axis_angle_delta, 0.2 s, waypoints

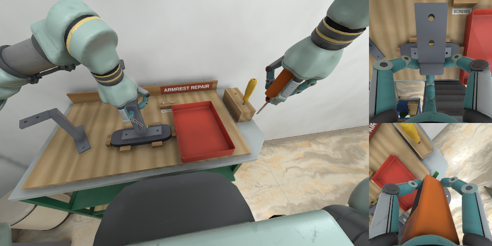R 372 -321 1099, 27 -8 -96, -90 -36 -23, 41, tips 0 -28 145, 28 16 146, -23 12 146. L 435 113 1022, 24 0 -97, 49 -86 12, 29, tips 0 32 134, 24 -15 132, -6 -4 132. Base. Head -8 48. Camera 103 -13 1316, 66 -10 -75, -15 -99 0

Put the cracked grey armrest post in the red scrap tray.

right position: 0.0 0.0 0.1; gripper: 2.6; thumb: 0.0 2.9 -1.6; index: -3.9 -2.1 -2.5; middle: 3.7 -2.0 -2.7
left position: 0.0 0.0 0.3; gripper: 1.4; thumb: 0.0 -0.6 -0.3; index: -0.6 0.5 -0.3; middle: 0.6 0.4 -0.4
base: 0.0 0.0 0.0
